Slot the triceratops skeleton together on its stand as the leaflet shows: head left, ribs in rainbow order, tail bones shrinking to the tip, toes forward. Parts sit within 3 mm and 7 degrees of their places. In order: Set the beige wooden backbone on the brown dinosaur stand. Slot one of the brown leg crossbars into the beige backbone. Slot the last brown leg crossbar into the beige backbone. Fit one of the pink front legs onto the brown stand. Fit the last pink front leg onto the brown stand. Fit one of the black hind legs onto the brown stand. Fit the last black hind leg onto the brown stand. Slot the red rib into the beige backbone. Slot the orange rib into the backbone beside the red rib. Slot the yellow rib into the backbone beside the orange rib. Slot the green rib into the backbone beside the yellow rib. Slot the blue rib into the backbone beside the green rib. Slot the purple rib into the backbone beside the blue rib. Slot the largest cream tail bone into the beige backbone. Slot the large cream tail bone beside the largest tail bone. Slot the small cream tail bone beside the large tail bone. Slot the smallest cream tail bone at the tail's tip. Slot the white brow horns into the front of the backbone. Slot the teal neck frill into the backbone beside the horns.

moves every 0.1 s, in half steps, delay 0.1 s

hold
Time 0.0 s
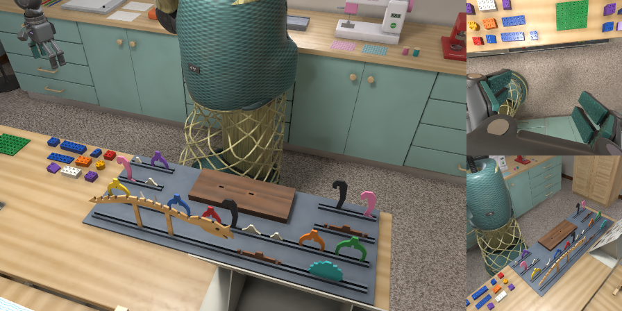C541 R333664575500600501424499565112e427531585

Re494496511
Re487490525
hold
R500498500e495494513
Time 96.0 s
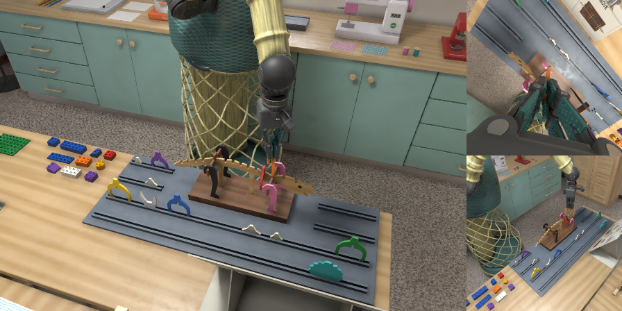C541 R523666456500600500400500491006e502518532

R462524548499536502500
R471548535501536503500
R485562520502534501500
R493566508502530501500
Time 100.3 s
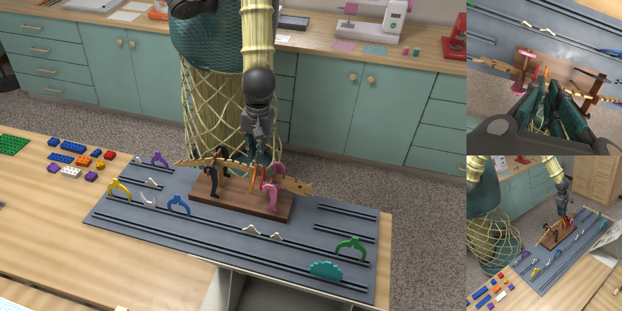C541 R513677464499600499403500526010e504519532

R416490499502466501500
R408500498502464501500
R407506500499464502500
R406508502499462502500
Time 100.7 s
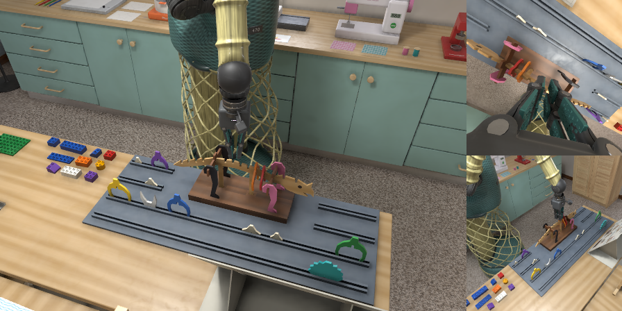C541 R495676463500600499400500501010e485516527

R409508501500462500500
R407510500500464500500
R407514500499464502512
R407512500499462502500
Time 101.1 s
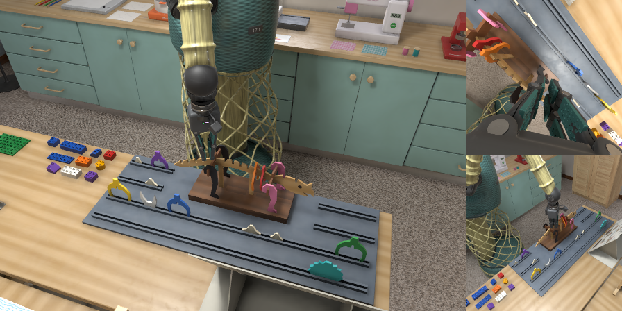C541 R478677464500600499403500476010e470515523

R409512501499462502500
R407514500500464500500
R407516500500464500500
R410516499499464502500
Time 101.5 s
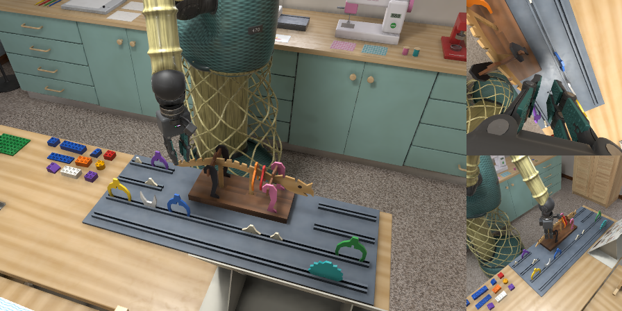C541 R457681464500600500413500450022e449517521

R409514501499462502500
R409516501499462502500
R409518501497464501500
R409520501499464502500
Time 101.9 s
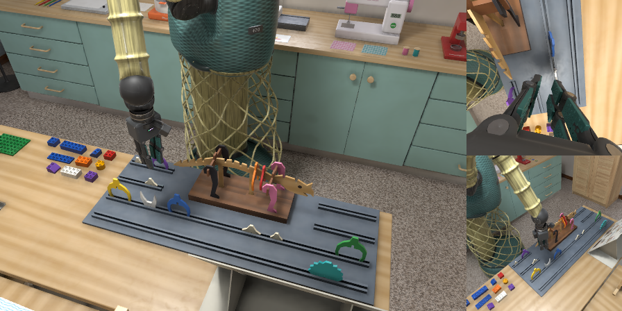C541 R435685464501600500434500425022e424522521

R411522501499464502500
R413526500499464502500
R422532501499466502500
R443540500500472500500
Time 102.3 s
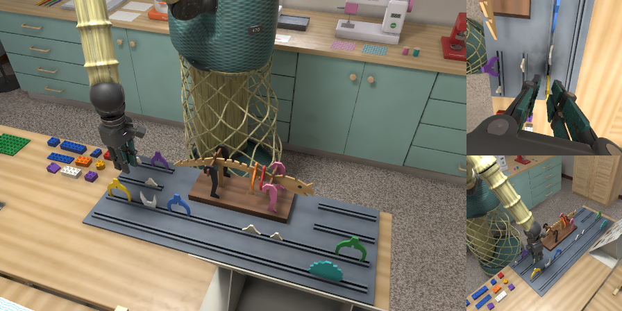C541 R418689464501600500453500412022e410526522

R464540500500480500500
R485530499499488502500
R497518501
hold
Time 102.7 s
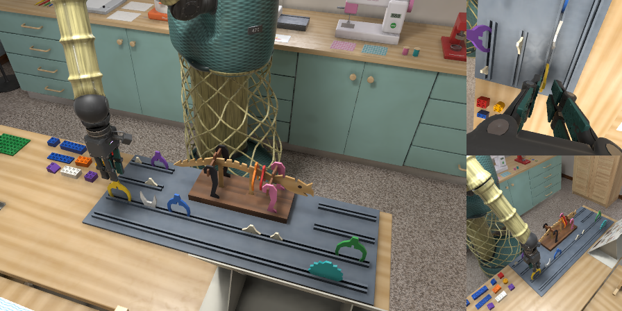C541 R409698464501600500469500405022e401534520

R502500501
R502500501
hold
hold
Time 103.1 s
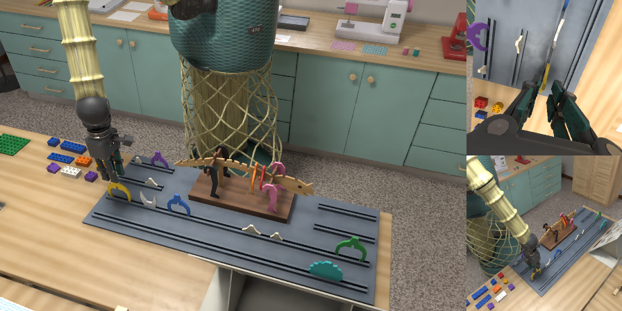C541 R409699464501600500469500405022e401534519

hold
hold
R502514501
R504528501501498503500
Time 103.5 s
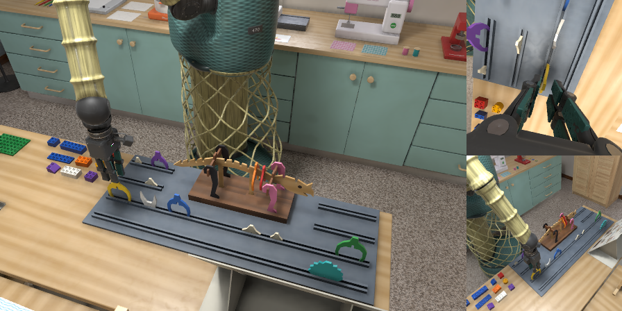C541 R409699464500600500469500405022e401535518

R504534501
R502532501
R501524503
R501514503
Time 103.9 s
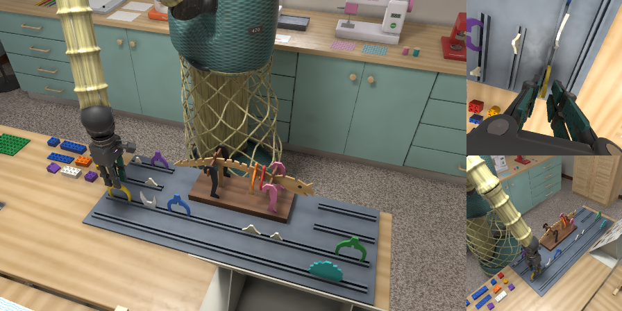C541 R409706464499600501470500405022e404539513

R502504501
hold
R499498502500500500478
R499500502
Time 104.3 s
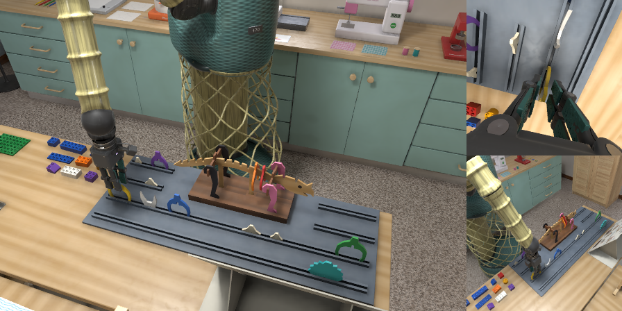C541 R410707464499600500470500405022e404540513

hold
R502500501
hold
hold
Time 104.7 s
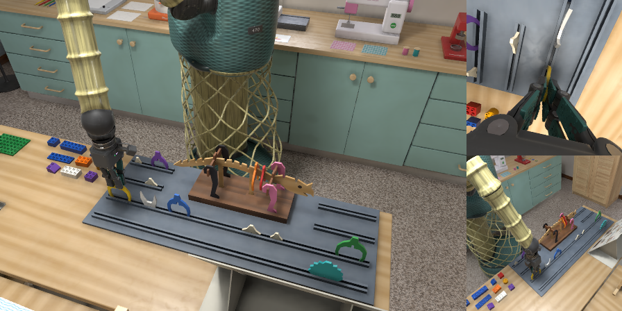C541 R409707464499600500470500405006e404540513

R502488501
R502470501500502500500
R504442501500510500500
R508420503500520500500
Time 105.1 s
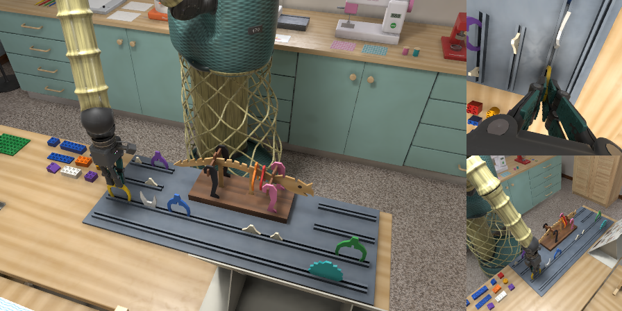C541 R410703464499600500468500405006e404535517

R527408503500528500500
R550408502500534500500
R573420502502538501500
R592436504502538501500
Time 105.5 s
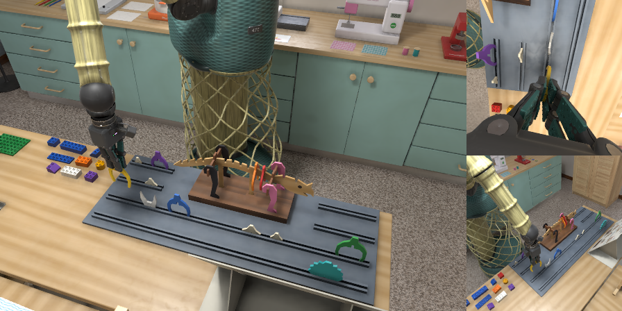C541 R415686464500600499451499413006e410524524

R599448502503538499500
R603456501501538498500
R605462502501538498500
R607466503500538500500
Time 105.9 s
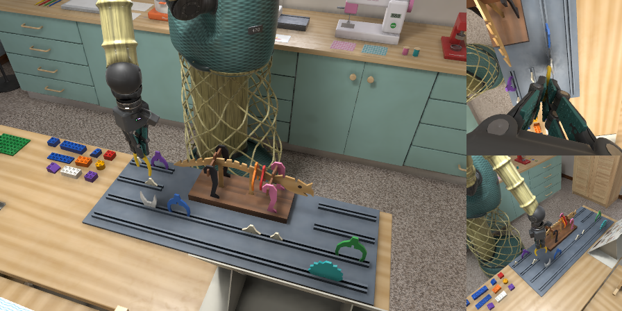C541 R435674465499600500428500431006e430514528

R609468501501538498500
R609470501501538498500
R607474503501538498500
R609476503501538498500
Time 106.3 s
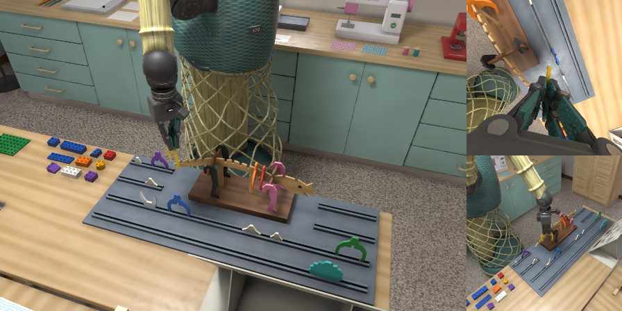C541 R461667465499600500410499457006e458508532

R611480502501538498500
R611482502500538500500
R611488502500538500500
R611496502501538498500
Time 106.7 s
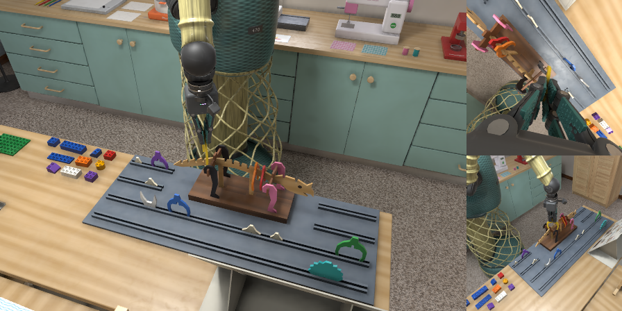C541 R482663465499600500402499481006e475508535

R606512500501538498500
R595528501501536498500
R571556501501534498500
R544574500499532497500
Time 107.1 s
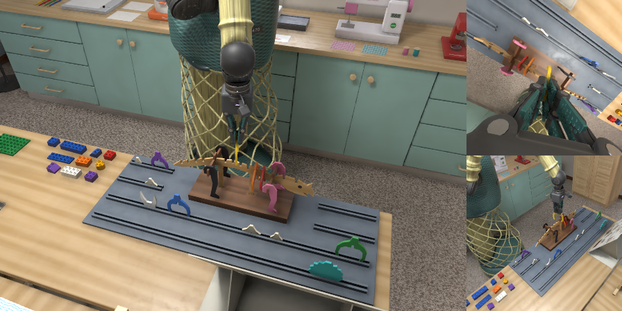C541 R506667466499600501401499513006e499514536

R521576501499526497500
R506564500500520500500
R500542500500512500500
R500524500
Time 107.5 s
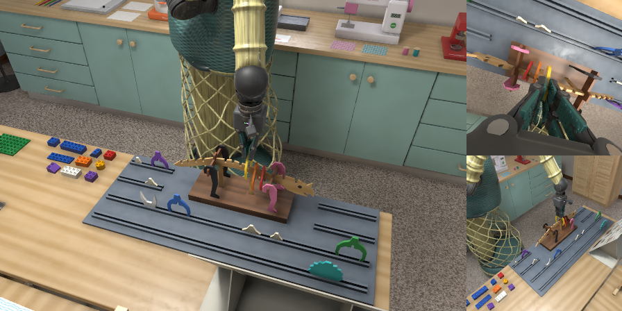C541 R511680466499600501404499529006e505521530

R499512502
hold
hold
hold
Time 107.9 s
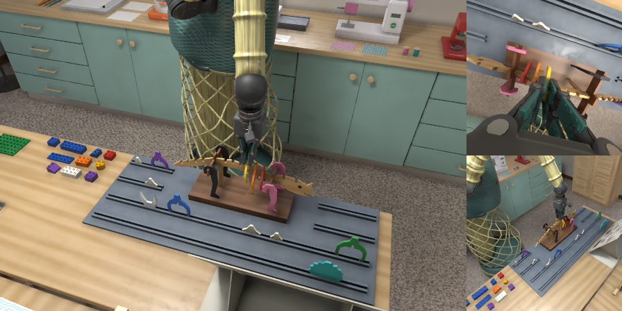C541 R511684466500600501405499531006e505523528

hold
hold
R500500500
hold
R500500500
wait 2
R498502499498500499500
R497506501
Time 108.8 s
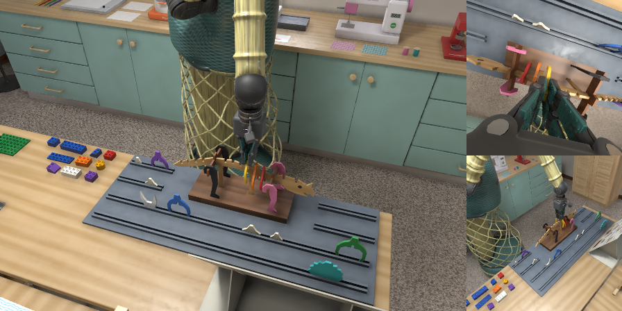C541 R511684466500600501405499531006e505523527

R497510501498502499500
R500510500
R500508500
R500508500
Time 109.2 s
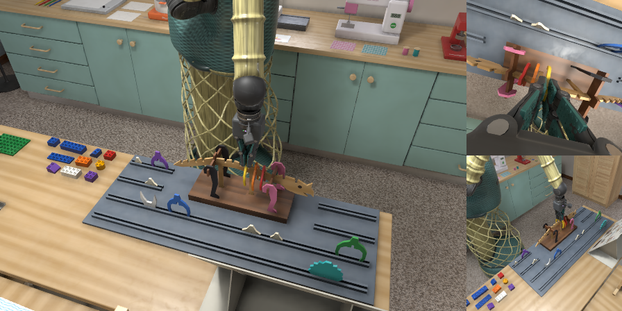C541 R510686466500600500405500532006e505524526

R500510500
R502510501
R502510501
R499508502
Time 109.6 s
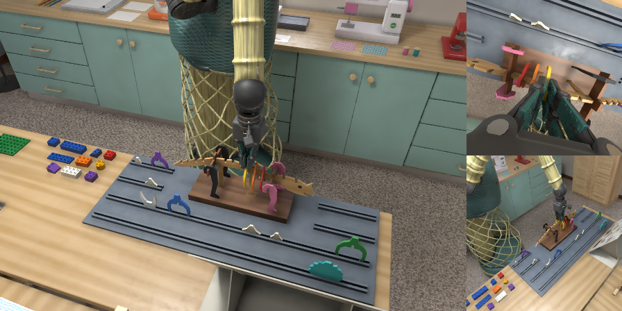C541 R510688466500600499405500532006e505525525

R499508502
R500510500
R500510500
R500508500
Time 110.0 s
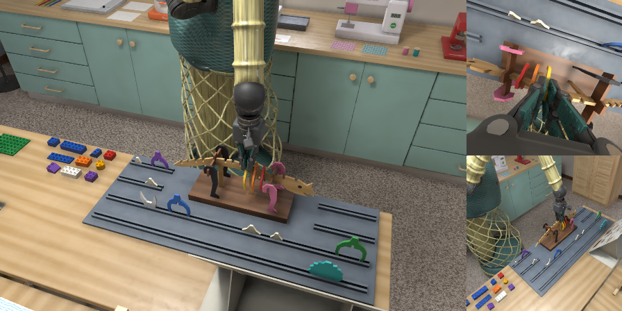C541 R510690466500600499405500532006e505527523

hold
hold
hold
R502500501500500500510
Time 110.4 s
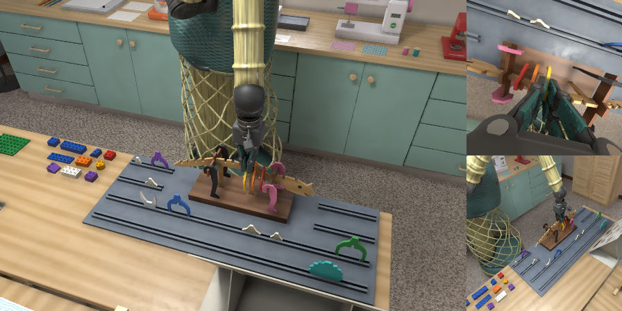C541 R510691466500600499405500532006e505527523

R502500501500500500504
R500494500
R499482502
R499462502
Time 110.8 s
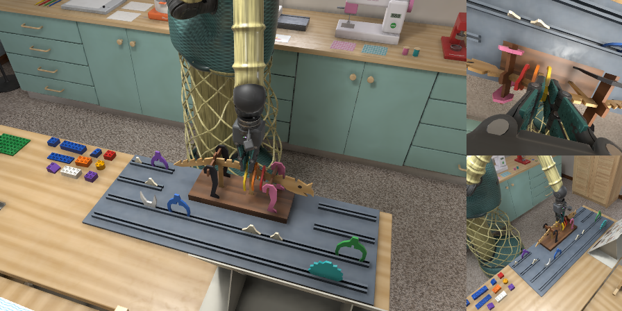C541 R510690466500600499405500532010e505526524

R501440503
R507434498500494500500
R515444488500486500500
R530462474500476500500e509494516
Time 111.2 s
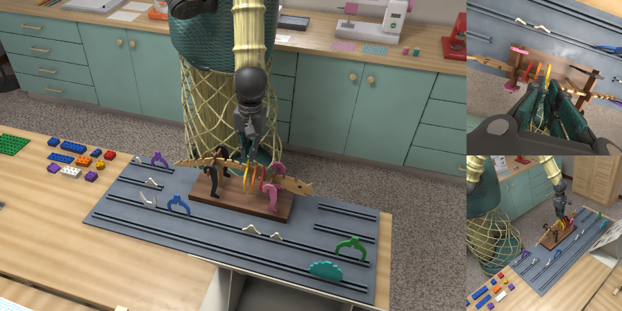C541 R512677465500600499404501527010e503519532

R548484459499468502500e516512497
R559496452499464502500e513522479
R559504450500464500500e510528470
R560506449501464498500
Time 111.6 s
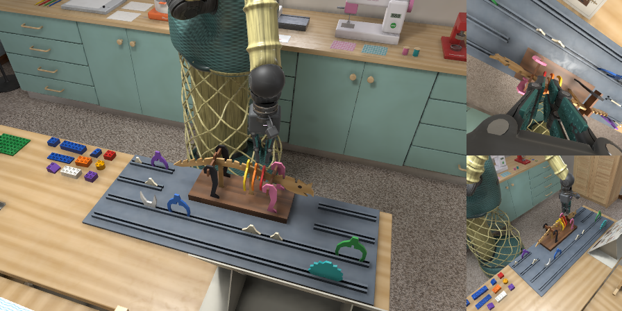C541 R523675455500600499400500502010e507523529

R559510450500462500500
R559510450498462499500
R559512450498464499500
R559512450498464499512
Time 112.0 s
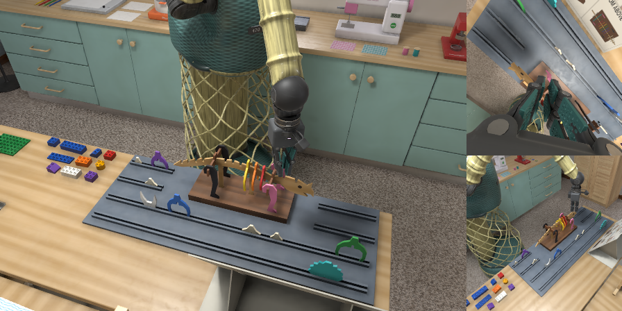C541 R534677446500600500403499477010e508529523

R559512450498464499500
R557514450499464497500
R559514450499462497500
R557516450498462499500
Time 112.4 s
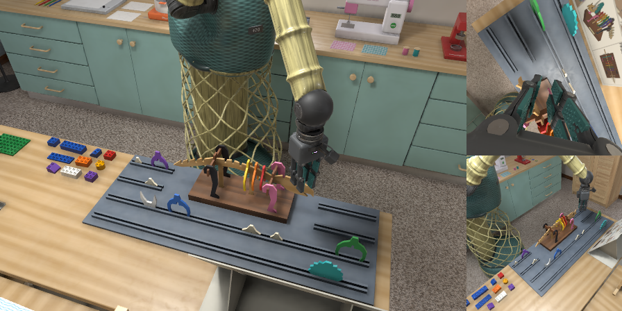C541 R549681433500600500415500448022e510541513

R559516452498464499500
R559516452498464499500
R557516450498464499500
R555518451498464499500
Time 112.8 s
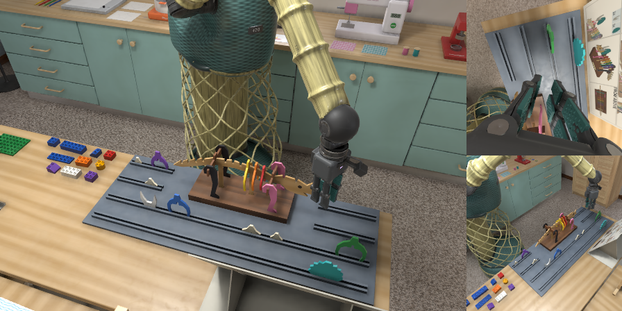C541 R561684422500600499432499427022e513553505

R557520452499462497500
R557524452498464499500
R556528454498464499500
R549536462498466499500
